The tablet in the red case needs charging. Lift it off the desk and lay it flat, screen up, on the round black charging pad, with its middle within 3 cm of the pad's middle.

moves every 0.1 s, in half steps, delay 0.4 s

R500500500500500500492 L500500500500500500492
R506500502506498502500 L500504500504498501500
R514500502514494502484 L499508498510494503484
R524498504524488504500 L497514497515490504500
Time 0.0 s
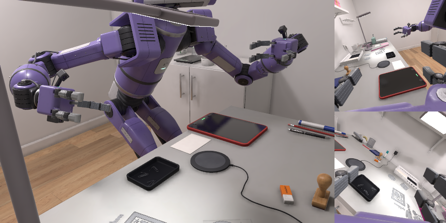C521 R450571435593507464468465412128e374562540 L594560531424507435435497576128e601603628

R532498504534482505476 L495520495521486506481
R542496507542478507500 L496526493527484507500
R549496509547474511489 L492528492531482508491
R553496512548472513500 L490530491533480509500
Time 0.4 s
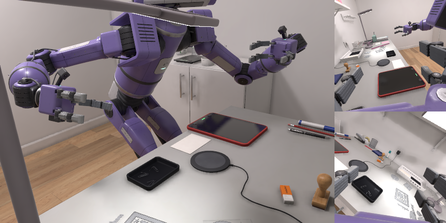C521 R453571436594510467472471409127e374559538 L594561531426509433433492574116e601602630

R557498513548472515491e527422408 L488530491533480509490
R558498514546472514500e536432406 L488530491533480509500
R562498517545470516491e542462406 L486528490533480509491
R566498518545470518500e548480407 L484528490531480508500
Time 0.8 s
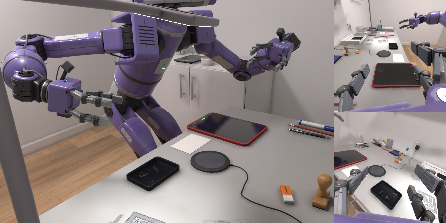C521 R462571438597524491490502401096e374543523 L592567529434520427425473561096e601599637

R569498521542470520490e556482407 L485528488531480508491
R574500524542468522500e567480406 L484528490531480508500
R580502528539468525491e580480403 L482526489529482508491
R588506534536468528500e589486406 L482524489528482510500
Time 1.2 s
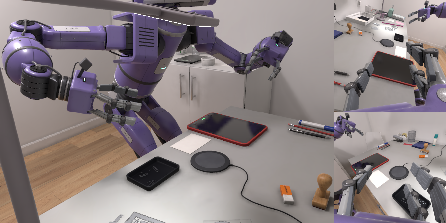C521 R476570441592533523510538408080e381530502 L589573527444535425420455539080e603592644

R596508542533468532500e601484411 L482524489528482510500
R601514548526472536500 L482524489527482507500
R603522555516480540500 L482524489527482507500
R599528562508488541500 L480524488527482509500
